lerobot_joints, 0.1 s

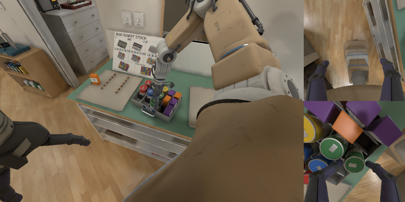R joints -53 133 8 107 -26 9 3, 359 -429 86, 9 9 -99, -71 70 0, 57, tips 0 -37 145, 0 36 146. L joints 123 -3 -87 101 -84 32 -73, 283 24 310, 0 0 -100, 0 -100 0, 126, tips 0 75 146, 0 -74 147. Torso joints 502. Base. Head -50 48. Camera 72 -63 609, 43 -51 -75, -77 -64 0
{"right_j1.pos": -53.2, "right_j2.pos": 133.1, "right_j3.pos": 8.4, "right_j4.pos": 107.1, "right_j5.pos": -25.5, "right_j6.pos": 8.7, "right_j7.pos": 3.1, "right_grip.pos": 45, "right_thumb_x.pos": 0.0, "right_thumb_y.pos": -37.1, "right_thumb_z.pos": 145.5, "right_index_x.pos": 0.0, "right_index_y.pos": 36.1, "right_index_z.pos": 146.1, "left_j1.pos": 123.5, "left_j2.pos": -3.2, "left_j3.pos": -87.2, "left_j4.pos": 101.5, "left_j5.pos": -83.7, "left_j6.pos": 31.6, "left_j7.pos": -72.7, "left_grip.pos": 100, "left_thumb_x.pos": 0.0, "left_thumb_y.pos": 74.6, "left_thumb_z.pos": 146.0, "left_index_x.pos": 0.0, "left_index_y.pos": -74.0, "left_index_z.pos": 146.6, "t1.pos": 501.8, "forward.pos": 0.0, "left.pos": 0.0, "turn_left.pos": 0.0, "pan.pos": -50.0, "tilt.pos": 48.0}

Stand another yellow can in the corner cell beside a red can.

{"right_j1.pos": -52.8, "right_j2.pos": 132.9, "right_j3.pos": 8.3, "right_j4.pos": 107.5, "right_j5.pos": -25.7, "right_j6.pos": 8.6, "right_j7.pos": 3.1, "right_grip.pos": 47, "right_thumb_x.pos": 0.0, "right_thumb_y.pos": -38.1, "right_thumb_z.pos": 145.5, "right_index_x.pos": 0.0, "right_index_y.pos": 37.5, "right_index_z.pos": 146.1, "left_j1.pos": 123.5, "left_j2.pos": -3.2, "left_j3.pos": -87.1, "left_j4.pos": 101.5, "left_j5.pos": -83.7, "left_j6.pos": 31.6, "left_j7.pos": -72.7, "left_grip.pos": 100, "left_thumb_x.pos": 0.0, "left_thumb_y.pos": 74.6, "left_thumb_z.pos": 146.0, "left_index_x.pos": 0.0, "left_index_y.pos": -74.0, "left_index_z.pos": 146.6, "t1.pos": 501.8, "forward.pos": -0.1, "left.pos": 0.0, "turn_left.pos": 0.0, "pan.pos": -50.0, "tilt.pos": 48.0}
